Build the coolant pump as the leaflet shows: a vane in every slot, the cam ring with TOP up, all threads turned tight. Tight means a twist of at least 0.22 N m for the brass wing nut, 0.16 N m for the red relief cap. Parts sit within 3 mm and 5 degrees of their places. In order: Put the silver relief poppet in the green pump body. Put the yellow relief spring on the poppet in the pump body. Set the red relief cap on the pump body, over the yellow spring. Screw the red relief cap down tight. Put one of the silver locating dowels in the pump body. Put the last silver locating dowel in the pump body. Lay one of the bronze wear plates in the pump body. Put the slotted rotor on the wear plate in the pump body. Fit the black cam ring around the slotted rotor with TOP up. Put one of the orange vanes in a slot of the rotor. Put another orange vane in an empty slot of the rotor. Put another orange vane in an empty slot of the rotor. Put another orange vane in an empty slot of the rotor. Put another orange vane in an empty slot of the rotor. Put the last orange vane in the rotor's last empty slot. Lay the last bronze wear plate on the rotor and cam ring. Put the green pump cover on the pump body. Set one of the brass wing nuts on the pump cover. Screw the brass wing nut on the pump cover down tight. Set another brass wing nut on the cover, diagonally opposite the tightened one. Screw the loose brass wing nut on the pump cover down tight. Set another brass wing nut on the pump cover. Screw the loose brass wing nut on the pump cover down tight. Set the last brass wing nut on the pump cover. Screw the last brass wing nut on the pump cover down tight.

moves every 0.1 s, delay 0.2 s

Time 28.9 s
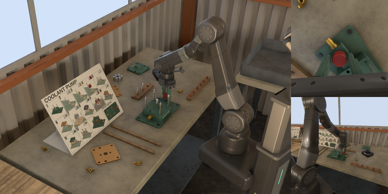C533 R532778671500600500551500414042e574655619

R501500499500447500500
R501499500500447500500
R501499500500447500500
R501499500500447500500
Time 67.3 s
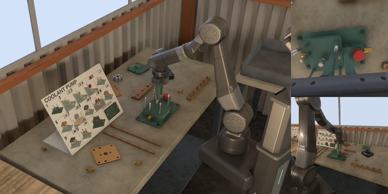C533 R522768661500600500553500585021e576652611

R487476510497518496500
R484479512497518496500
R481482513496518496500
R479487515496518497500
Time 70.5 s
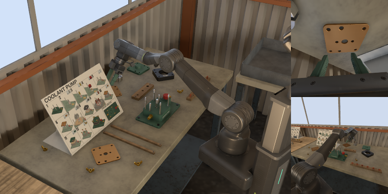C533 R448780708454583470546493412056e536713656

hold
hold
hold
R500506499
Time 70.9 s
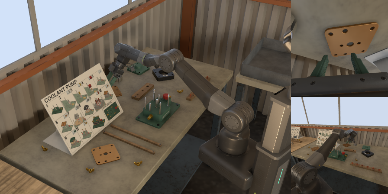C533 R446784710449582474537493407056e536713656

R499513499
R499515499
R500511499
R501508499
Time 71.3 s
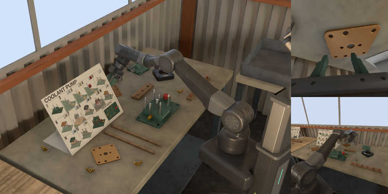C533 R446786710449582474537493407056e535715656

R501507499
hold
hold
hold
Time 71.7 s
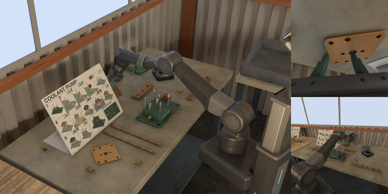C533 R445791710449582474537494407056e535717657

R501501499500500500460
R501501499500500500460
R501500499500500500460
hold
R501500499499500500460
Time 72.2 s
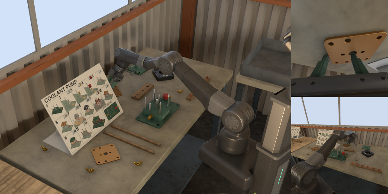C533 R445791710449582474537494407056e535716657

R501500499499500500490
R501499499500500500490
R501495499500500500490
R502491499
R503486497500499500500
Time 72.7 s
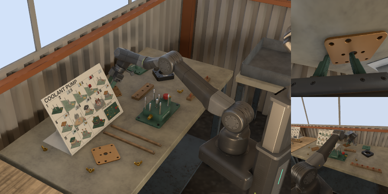C533 R445791710449582474538494407048e535716657

R505480495499497500500
R508475494499496500500
R512470491499495500500
R516467486499494500500
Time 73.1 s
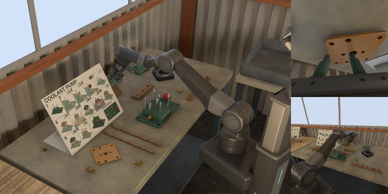C533 R446787708450582473539494408048e536713656

R522466481499492500500
R527466476499491500500
R531468472499491500500
R533471469499491500500
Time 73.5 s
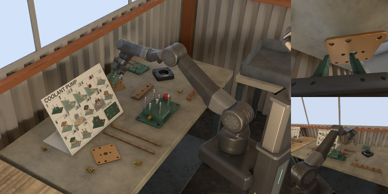C533 R452775703452582469548494412048e540701653

R536474468499490500500
R537477468499490499500
R538480467499490499500
R538483466499490499500
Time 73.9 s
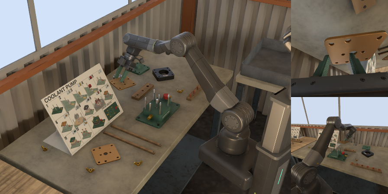C533 R466763691456582462559495420048e549683645

R539486465499490500500
R539488465499490500500
R540490465499491499500
R540492465499491499500
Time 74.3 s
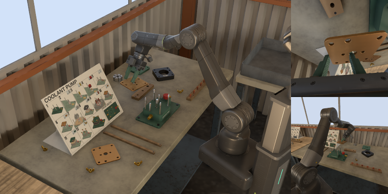C533 R481757677462582457570495429048e559670637

R538495466499491499500
R535498469499491499500
R531501473499492499500
R526503478499493499500
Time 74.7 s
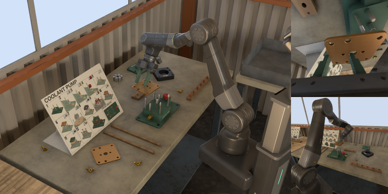C533 R498754662468582452579495439048e569660628

R520504483499495499500
R514505488499496499500
R509503493
R505500497
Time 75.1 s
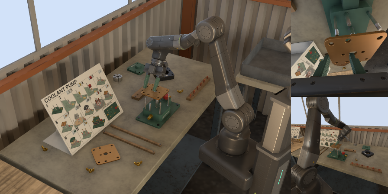C533 R509756653473582449585494447048e574656623

hold
hold
hold
R500503500499500499500
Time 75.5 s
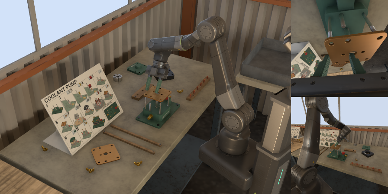C533 R511757651475582448586494449048e575655622

R500507499
R500508499499500499500
R502506500
R502507500
R502509500
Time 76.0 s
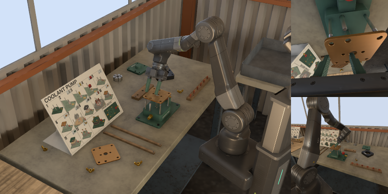C533 R510760651475582448585493449048e573657623

R501509500
R501507500
hold
R502499499
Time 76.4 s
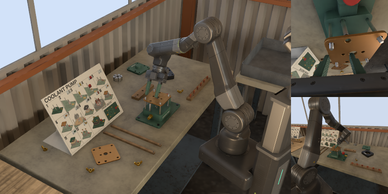C533 R510765651475582448585493449048e572658625

hold
hold
R505498498
R508498496500500500506
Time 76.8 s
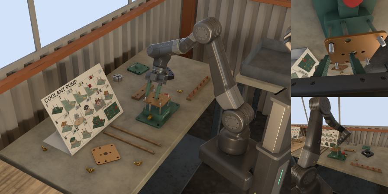C533 R510766651475582448586493449048e571658625

R508498496
R508499496499500498500
R507499496498500493500
R507500496497499487500
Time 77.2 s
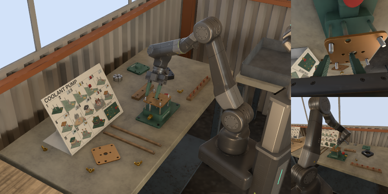C533 R511766651474582449586495449048e572658625

R506502496496498482500
R506504496496498479500
R507507496498497479500
R507507496498496479500
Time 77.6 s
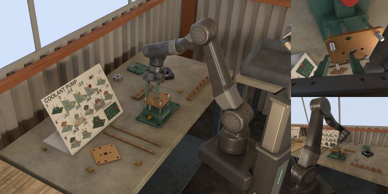C533 R510766651488584447584480449047e568659625

R507506496497496479500
R506507496497496479500
R507509496497495479500
R507510496497495480500
